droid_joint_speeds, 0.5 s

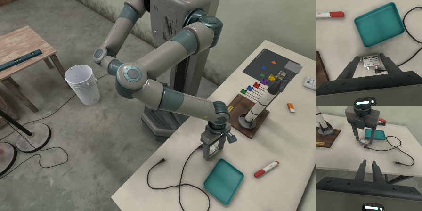R joints 60 -10 -85 100 -127 52 11, 359 397 867, -8 78 -62, 100 10 0, 23. L joints 93 2 111 133 116 64 -55, 294 595 818, 2 26 -97, 100 -6 0, 84. Torso joints 654. Camera 681 664 1612, -35 -45 -82, -79 61 0

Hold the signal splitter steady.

[0.00, 0.00, 0.00, 0.00, 0.00, 0.00, 0.00, 0.82, 0.00, 0.00, 0.00, -0.01, -0.01, 0.00, 0.00, 0.76, 0.000]
